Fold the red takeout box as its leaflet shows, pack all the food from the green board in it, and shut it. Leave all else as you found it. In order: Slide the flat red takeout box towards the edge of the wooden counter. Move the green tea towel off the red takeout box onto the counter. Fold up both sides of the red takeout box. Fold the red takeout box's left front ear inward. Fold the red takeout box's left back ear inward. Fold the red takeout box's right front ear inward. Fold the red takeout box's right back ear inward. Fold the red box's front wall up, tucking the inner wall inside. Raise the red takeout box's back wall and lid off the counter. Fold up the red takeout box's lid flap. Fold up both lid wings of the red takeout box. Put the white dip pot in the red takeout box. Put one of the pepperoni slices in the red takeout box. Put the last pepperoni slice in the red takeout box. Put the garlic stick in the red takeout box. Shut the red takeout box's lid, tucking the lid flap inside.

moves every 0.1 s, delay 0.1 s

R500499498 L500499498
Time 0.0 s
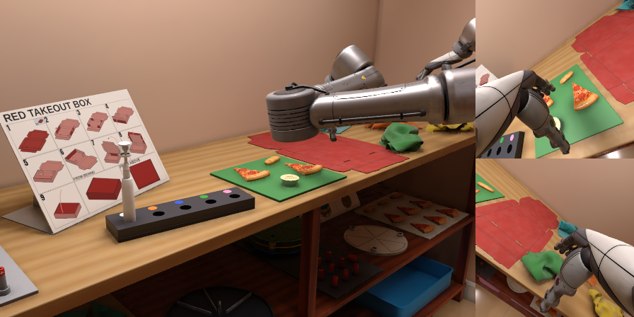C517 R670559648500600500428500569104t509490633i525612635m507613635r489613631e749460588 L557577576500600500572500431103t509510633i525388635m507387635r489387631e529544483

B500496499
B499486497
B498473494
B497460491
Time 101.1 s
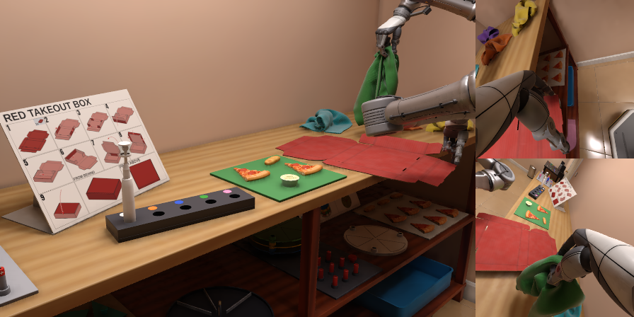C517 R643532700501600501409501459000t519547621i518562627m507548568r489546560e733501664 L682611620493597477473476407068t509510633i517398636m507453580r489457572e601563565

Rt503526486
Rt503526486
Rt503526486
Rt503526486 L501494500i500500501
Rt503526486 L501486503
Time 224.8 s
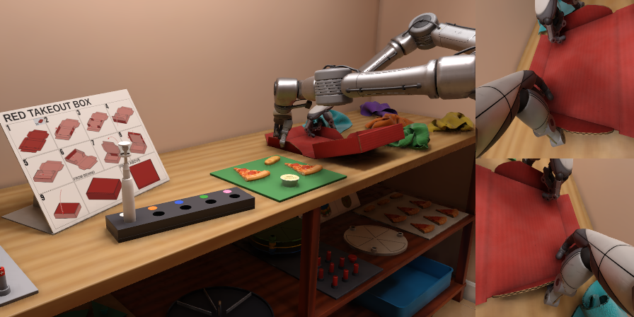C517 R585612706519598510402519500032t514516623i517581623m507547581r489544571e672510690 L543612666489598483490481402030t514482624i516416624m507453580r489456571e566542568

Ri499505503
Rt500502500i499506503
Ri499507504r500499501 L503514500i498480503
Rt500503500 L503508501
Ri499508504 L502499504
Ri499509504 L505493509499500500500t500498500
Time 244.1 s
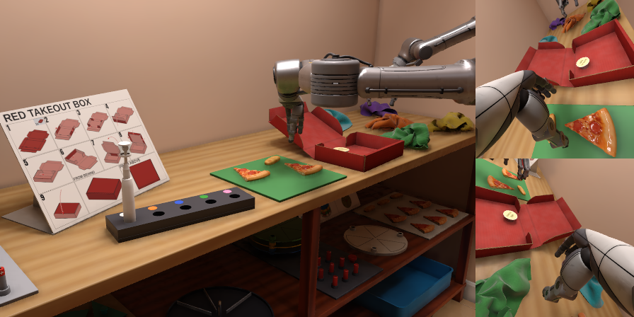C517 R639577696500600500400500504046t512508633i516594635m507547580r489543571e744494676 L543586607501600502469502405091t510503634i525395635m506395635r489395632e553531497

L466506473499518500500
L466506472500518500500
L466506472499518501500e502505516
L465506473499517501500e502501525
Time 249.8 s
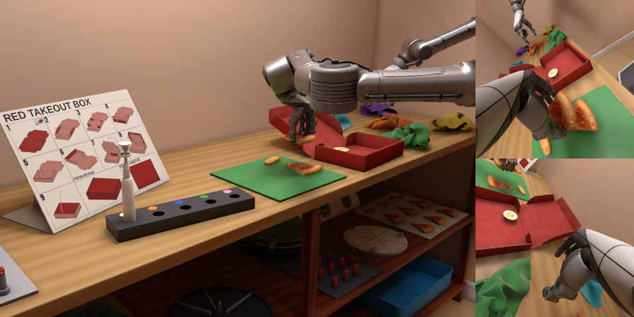C517 R639577696500600500400500504046t512508633i516594635m507547580r489543571e744494675 L555585603500600500435500424057t512487634i525411635m506417635r489419632e553531500

L549501521501495499500t498487499i499507500
L549501520501495500500t498487499
L548502520501494500500t498488499
L548503520501494499500t498488498
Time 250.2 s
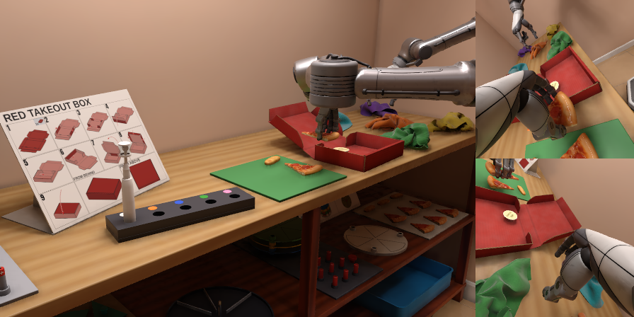C517 R639577696500600500400500504046t512508633i516594635m507547580r489543571e744494675 L576586612500600501441501419056t512487634i525411635m506417635r489420632e554530507

L548503520500495500500t498488498
L548503520500495500500t497488498
L542510517501495500500t497489499e506508524
L529522511t497489499e506517518
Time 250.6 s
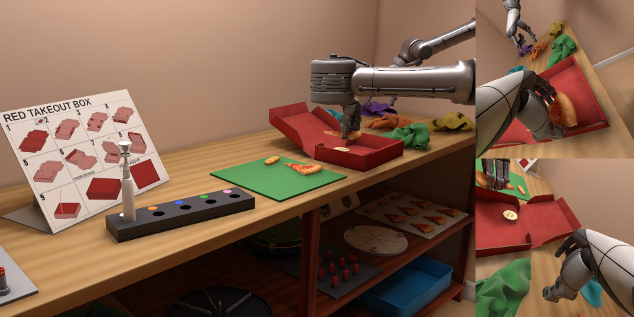C517 R639577696500600500400500504046t512508633i516594635m507547580r489543571e744494675 L597588622501600500448501415056t513486634i525412636m506417635r489420632e556532518

L516523505501499499500t497489499e504517510
L506513500501499499500t497488499e502511504
Lt497488499
Lt497488499
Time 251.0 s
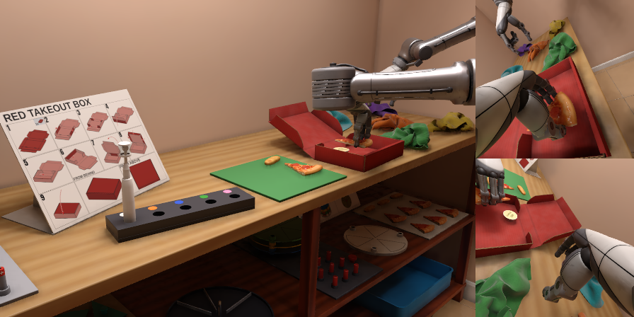C517 R639577696500600500400500504046t512508633i516594635m507547580r489543571e744494675 L603595624501600501450501413056t513486634i525412636m506417635r489420632e557537521

Lt497488499
L500510499t496489498m501504499
L501530500t496489498
L502537500t496489498
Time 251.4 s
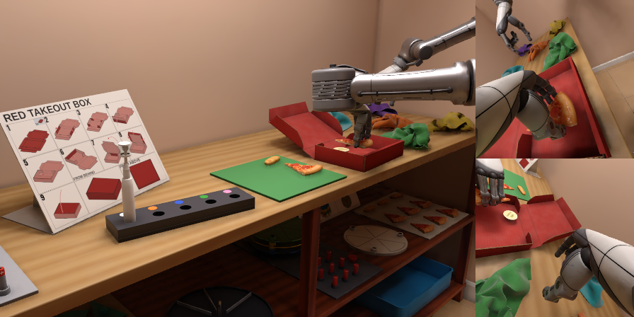C517 R639577696500600500400500504046t512508633i516594635m507547580r489543571e744494676 L603599624501600501450502413056t513486634i525412636m507417635r489420632e557541521

L501530499t496489499
L501518499t498494500i500503500m500502500
Lt500500501i500499500m499500500
L500500498t500501500m500499500r500499500
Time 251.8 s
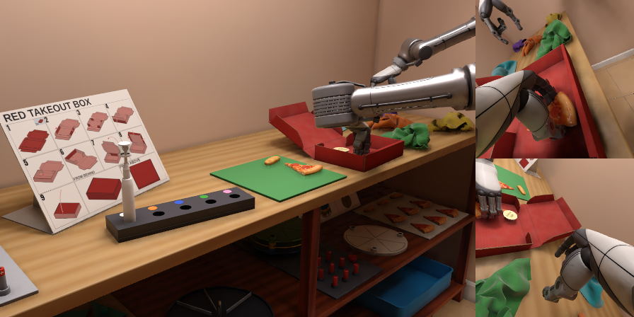C517 R639577696500600500400500504046t512508633i516594635m507547580r489543571e744494676 L604610625501600501450502413056t512487634i525412636m507417635r489420632e559547521

L500500498i500499500
Li500499500m500499500r500498500
Lt500501500i500499500m500499500r500498500
Lt499505500i500495500m500495500r500495500
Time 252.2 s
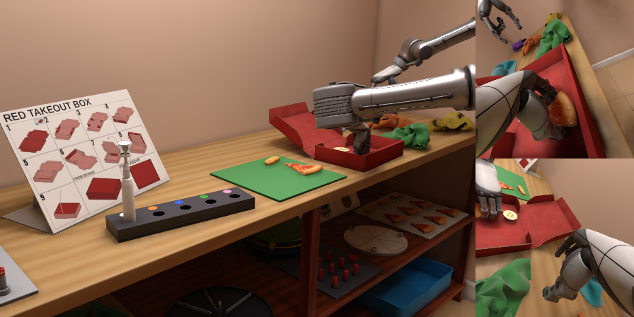C517 R639577696500600500400500504046t512508633i516594635m507547580r489543571e744494676 L604610625501600501450502413060t512488634i525409636m507415636r489418632e559547521

Lt499509500i500491500m500487500r500489500
Lt498513500i500490500m500486500r500483500
Lt498512499m500489499r500486499
Lt499505500i499498500m500493500
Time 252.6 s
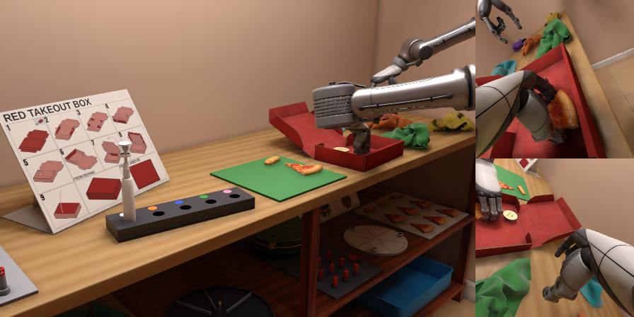C517 R639577696500600500400500504046t512508633i516594635m507547580r489543571e744494676 L604610625501600501450502413082t510499634i525399636m507402635r489403632e559547521

Lt500498500i499501500m500497500
Lm500501500
Li500501500
hold
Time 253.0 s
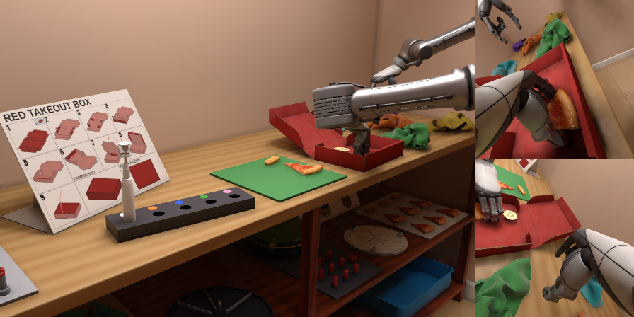C517 R639577696500600500400500504046t512508633i516594635m507547580r489543571e744494675 L604610625501600501450502413084t510499634i524399636m507399635r489399631e559547521

hold
L500478499
L500457498t500501500i500498500m500498500r500498500
L498450497t499503500i500496500m500496500r500496500
L493456494500501500500
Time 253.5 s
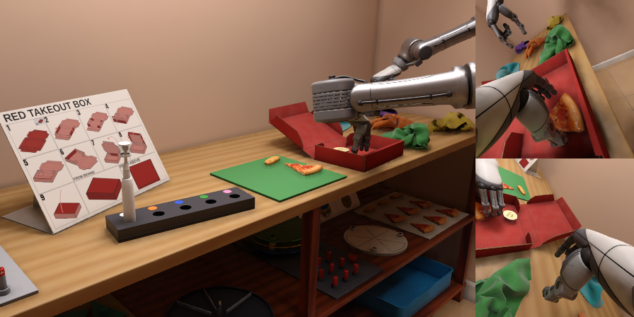C517 R639577696500600500400500504046t512508633i516594635m507547580r489543571e744494676 L603599624501600502450502413085t510500634i525398636m507398635r489397631e557538520

L479469487500503500500
L465483479499506500500
L458491475499507500500e494487475
L456493474500507500500
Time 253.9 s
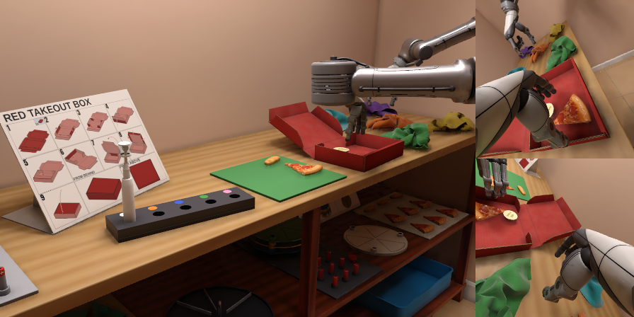C517 R639577696500600500400500504046t512508633i516594635m507547580r489543571e744494676 L592588618501600501445501417090t510502634i525395636m507395635r489395631e554530511

L457496475500506500500
L458500475500506500500
L458505475499506500500
L458509475499506500500
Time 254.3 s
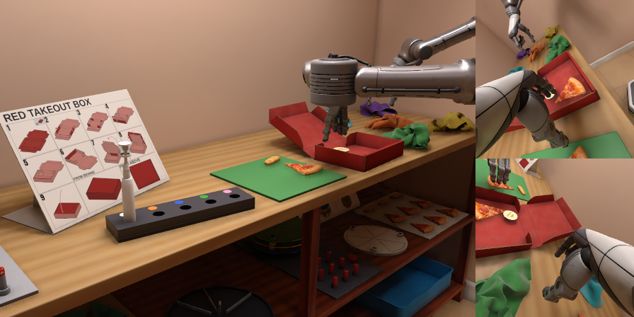C517 R639577696500600500400500504046t512508633i516594635m507547580r489543571e744494675 L574587608501600502437502422090t510502634i525395636m507395635r489395631e553531501

L457511475499507500500e500508489
L461511477500506500500e500506493
L476507485500504500500
L492501494
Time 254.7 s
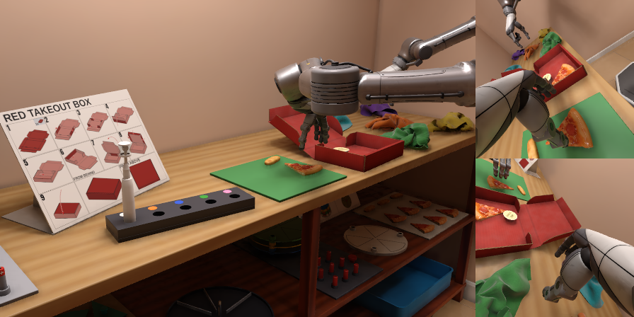C517 R639577696500600500400500504046t512508633i516594635m507547580r489543571e744494676 L556592598502600502430502428090t510502634i525395636m507395635r489395631e553534496

hold
hold
hold
hold
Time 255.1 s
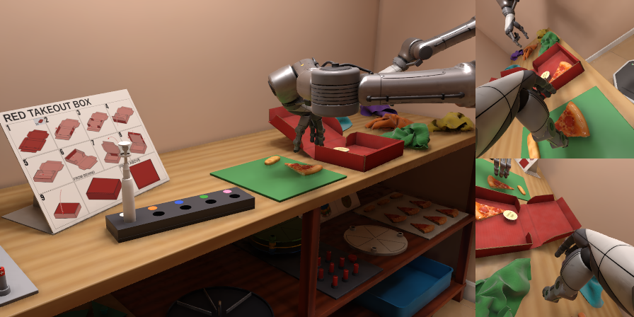C517 R639577696500600500400500504046t512508633i516594635m507547580r489543571e744493675 L556591598502600501430502429090t510502634i525395636m507395635r489395631e553534496

L499522498500499501500
L499543499500498501500
L500543499500498500500
L500529499
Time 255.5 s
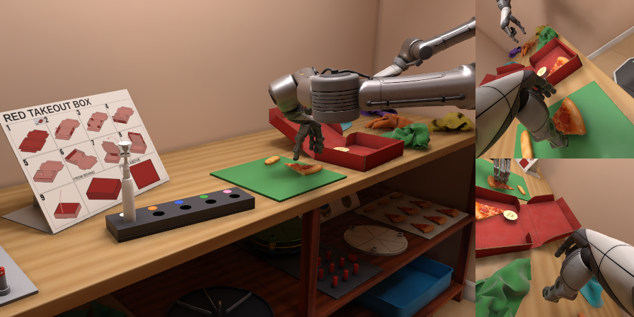C517 R639577696500600500400500504046t512508633i516594635m507547580r489543571e744493676 L555603598501600501431501428091t510502634i525395636m507395635r489395631e554541497

L501514498
L501504498
hold
Lt500498500i500501500m500502500r500503500
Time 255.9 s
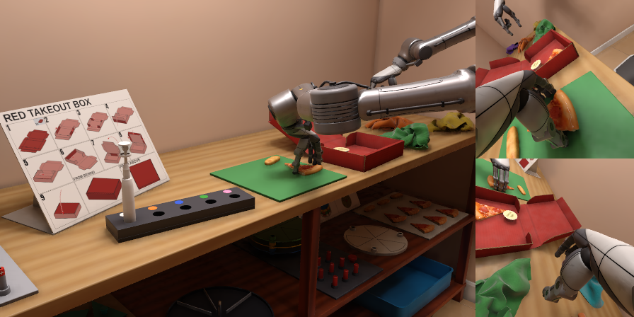C517 R639577696500600500400500504046t512508633i516594635m507547580r489543571e744493676 L555609598501600501431501427091t510502634i525395636m507395635r489395631e554544497

Lt501494500i500504500m500506500r500506500
Lt501491500i500508500m500509500r500509500
Lt502490500i500509500m500510500r500510500
Lt502490500i500510500m500510500r500510500
